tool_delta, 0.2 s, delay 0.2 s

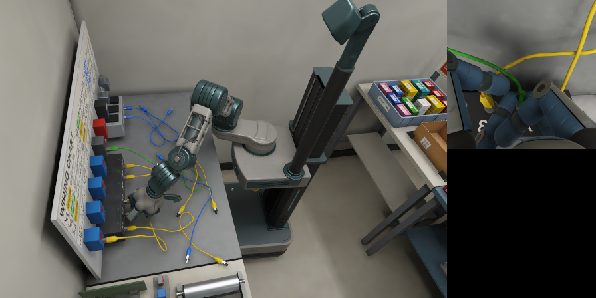R -215 1034 517, -42 91 -7, -53 -30 -80, 32, tips 0 -31 128, -24 0 98, 0 20 154, -21 0 154. Base. Camera 1916, 7 77 63, 100 -10 0

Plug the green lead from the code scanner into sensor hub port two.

R494507505500499501485t500500500i500500500m500490495r511500495 B500500500
